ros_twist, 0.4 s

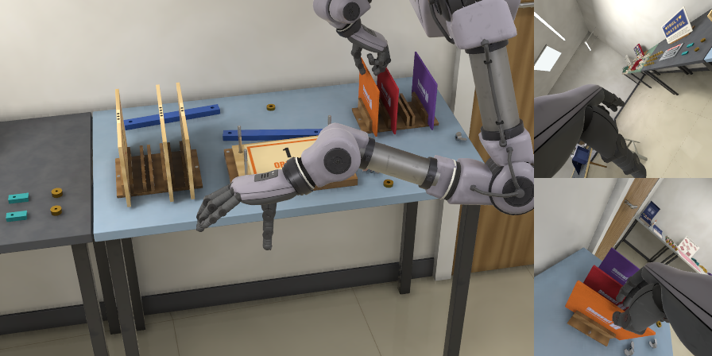R 54 -457 156, 0 0 -100, -100 -8 0, 17, tips 15 31 124, 22 63 125, 5 63 125, -11 40 66, -27 37 60. L 432 342 310, 41 23 -89, -91 21 -36, 96, tips 15 12 123, 26 -105 124, 5 -106 125, -16 -106 122, -40 -102 103. Base. Camera 445 1501 1264, -5 -81 -59, -100 8 -3

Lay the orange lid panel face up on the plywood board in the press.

right_twist: {linear: {x: -0.001, y: 0.002, z: -0.045}, angular: {x: 0.00, y: 0.00, z: 0.00}}
right_gripper: {position: 0.003}
right_thumb: {thumb_x: 0.000, thumb_y: 0.021, thumb_z: 0.002}
right_index: {index_x: -0.003, index_y: -0.017, index_z: 0.000}
right_middle: {middle_x: 0.000, middle_y: -0.017, middle_z: 0.000}
right_ring: {ring_x: 0.000, ring_y: 0.000, ring_z: 0.000}
right_little: {little_x: 0.000, little_y: 0.000, little_z: 0.000}
left_twist: {linear: {x: 0.000, y: 0.000, z: 0.000}, angular: {x: 0.00, y: 0.00, z: 0.00}}
left_gripper: {position: 0.096}
left_thumb: {thumb_x: 0.000, thumb_y: 0.000, thumb_z: 0.000}
left_index: {index_x: 0.000, index_y: 0.000, index_z: 0.000}
left_middle: {middle_x: 0.000, middle_y: 0.000, middle_z: 0.000}
left_ring: {ring_x: 0.000, ring_y: 0.000, ring_z: 0.000}
left_little: {little_x: 0.000, little_y: 0.000, little_z: 0.000}
cmd_vel: {linear: {x: 0.000, y: 0.000}, angular: {z: 0.000}}
